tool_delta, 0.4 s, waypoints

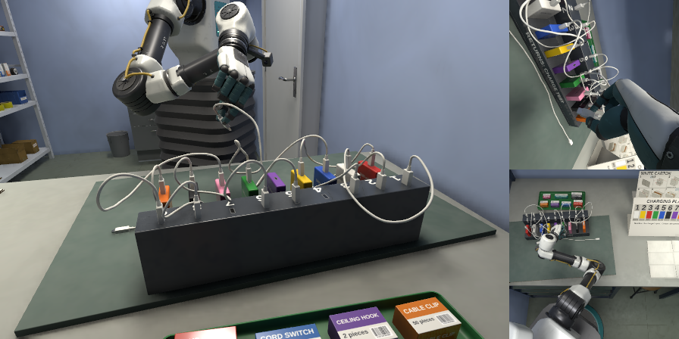R -67 133 597, -46 85 -25, 50 2 -86, 1, tips 15 38 123, 16 61 124, 7 45 62, -10 43 56, -22 42 51. Base. Camera 347, -1 39 92, 100 2 0

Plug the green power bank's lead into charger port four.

R500500500500500500499t505537478i508462478m500500500r500499500l501499501 B578560562
